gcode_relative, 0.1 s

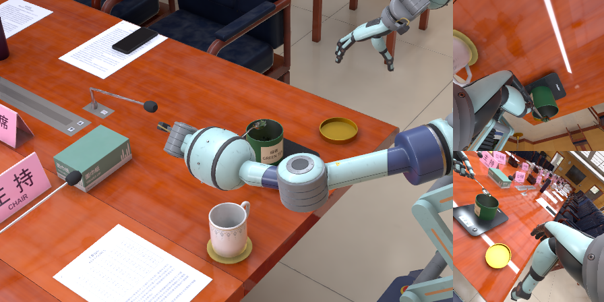R 465 -73 965, -1 0 -100, 97 26 -1, 96, tips 15 -21 117, 21 115 119, 4 116 120, -13 115 117. L 594 322 897, 2 -99 -13, 16 -13 98, 0, tips 16 -41 123, 17 -53 125, 7 -45 63, -10 -44 56. Camera -331 1417 2041, 51 -59 -63, -78 -62 -5

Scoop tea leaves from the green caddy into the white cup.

T2 G91 G1 X0.0 Y0.0 Z0.0 A0.0 B0.0 C0.0 S0.3
